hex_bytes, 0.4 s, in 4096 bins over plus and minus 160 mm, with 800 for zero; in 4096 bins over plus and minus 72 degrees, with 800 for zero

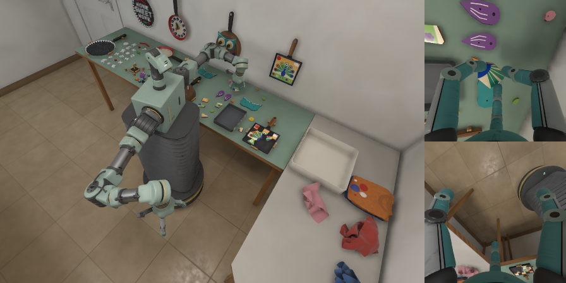R -152 923 289, 0 100 0, 2 0 100, 142, tips 0 -82 147, 71 41 147, -71 41 147. L 230 1005 1274, -2 97 25, -5 -25 97, 37, tips 0 21 143, 27 -10 146, -28 -10 146. Base. Camera 1128, 4 80 60, 100 -5 0

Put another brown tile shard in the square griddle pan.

7FB7FE8038008008000008008008008008008008008008005F52DF6B57F97CE8D1D85800800800800800800800800800800800800
